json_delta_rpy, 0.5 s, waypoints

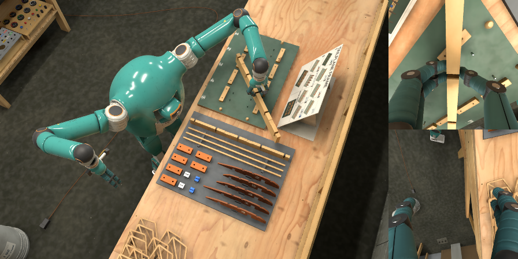R 225 -455 236, 4 3 -100, 98 18 5, 126, tips 0 -75 146, 12 74 147, -12 74 147. L 410 365 114, 1 2 -100, -50 -87 -3, 12, tips 0 15 145, 12 -15 146, -12 -14 146. Base. Camera 930 -514 1681, -35 29 -89, 72 69 -6

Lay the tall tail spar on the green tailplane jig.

{"right": {"position": {"x": 0.0, "y": -0.2, "z": -0.1}}, "left": {"position": {"x": -39.7, "y": 124.0, "z": 0.2}, "rotation": {"roll": 0.3, "pitch": -0.2, "yaw": -33.3}, "grip": 0.00, "thumb": {"thumb_x": 0.0, "thumb_y": -20.0, "thumb_z": -10.0}, "index": {"index_x": 0.0, "index_y": 18.0, "index_z": -7.0}, "middle": {"middle_x": 0.0, "middle_y": 17.1, "middle_z": -7.1}}, "base": {"forward": -0.1, "left": -0.2, "turn_left": 0.0}}
